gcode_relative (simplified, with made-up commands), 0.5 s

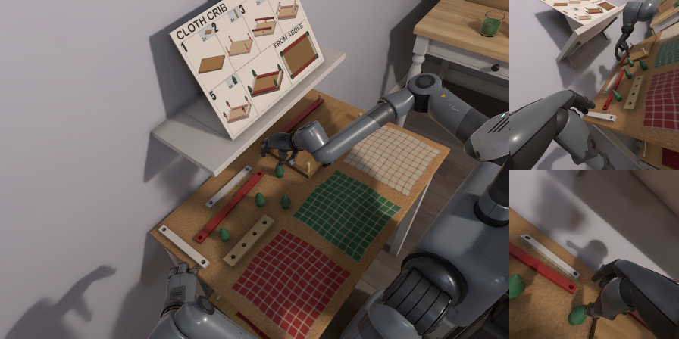R 649 -6 89, 12 1 -99, 99 4 12, 47, tips 15 31 126, 28 95 124, 6 95 124, -13 38 60. L 483 487 148, 21 -16 -97, -77 58 -26, 96, tips 17 13 122, 29 -106 123, 6 -107 125, -18 -107 121. Base. Camera 64 584 1058, 49 -41 -77, -72 -69 -9

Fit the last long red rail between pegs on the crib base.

T1 G91 G1 X0.1 Y100.8 Z0.7 A-0.1 B0.2 C2.2 S47.1
